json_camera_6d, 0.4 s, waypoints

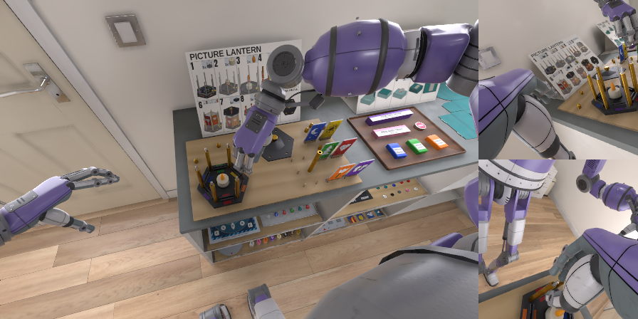R 30 10 474, -5 59 81, -61 62 -49, 22, tips 15 29 124, 24 65 125, 7 65 125, -10 41 66. L -311 97 429, 38 29 88, -34 93 -16, 96, tips 15 12 123, 21 -106 124, 4 -106 125, -13 -107 122. Base. Head -21 55. Camera 1400, 0 -58 -82
{"right": {"position": [0.030, 0.010, 0.474], "rotation": [0.788, 0.521, -0.329, -0.614, 0.619, -0.490], "gripper": 0.022, "thumb": [0.015, 0.029, 0.124], "index": [0.024, 0.065, 0.125], "middle": [0.007, 0.065, 0.125], "ring": [-0.010, 0.041, 0.066]}, "left": {"position": [-0.311, 0.097, 0.429], "rotation": [0.858, 0.238, -0.455, -0.341, 0.927, -0.158], "gripper": 0.096, "thumb": [0.015, 0.012, 0.123], "index": [0.021, -0.106, 0.124], "middle": [0.004, -0.106, 0.125], "ring": [-0.013, -0.107, 0.122]}, "base": [0.000, 0.000, 0.000], "head": [-0.359, 0.956]}

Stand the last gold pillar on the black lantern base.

{"right": {"position": [0.139, -0.016, 0.514], "rotation": [0.979, 0.174, -0.108, -0.204, 0.789, -0.580], "gripper": 0.022, "thumb": [0.015, 0.029, 0.124], "index": [0.024, 0.065, 0.125], "middle": [0.007, 0.066, 0.125], "ring": [-0.010, 0.040, 0.065]}, "left": {"position": [-0.311, 0.097, 0.429], "rotation": [0.858, 0.238, -0.455, -0.341, 0.926, -0.159], "gripper": 0.096, "thumb": [0.015, 0.012, 0.123], "index": [0.021, -0.106, 0.124], "middle": [0.004, -0.106, 0.125], "ring": [-0.013, -0.107, 0.122]}, "base": [0.000, 0.000, 0.000], "head": [-0.359, 0.956]}
